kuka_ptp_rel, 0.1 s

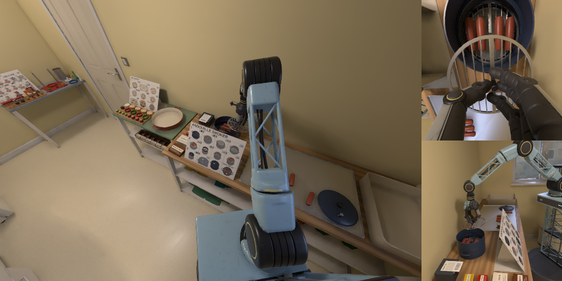R joints 3 48 -13 80 12 54 23, 833 -150 205, -1 0 -100, 74 -67 -1, 8, tips 0 -12 175, 30 3 176, 0 20 179, -30 0 175. Torso joints 603. Base. Camera 19 193 933, 66 -9 -74, -13 -99 0

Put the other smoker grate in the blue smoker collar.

PTP_REL {A1 -1.34, A2 1.30, A3 -0.04, A4 -2.66, A5 -0.01, A6 1.48, A7 2.07}
GRIP(0.0)
